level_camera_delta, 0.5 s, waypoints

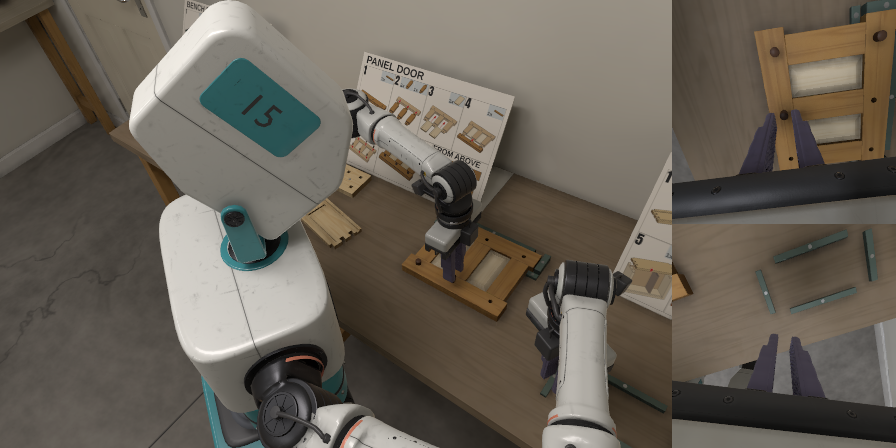R 226 857 400, 0 100 0, 39 0 -92, 18. L 106 931 689, 0 100 0, 65 0 76, 22. Base. Camera 994, -11 73 67, 99 15 0

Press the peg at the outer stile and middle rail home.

R500500500500500500500 L500500500500500500478 B500500500
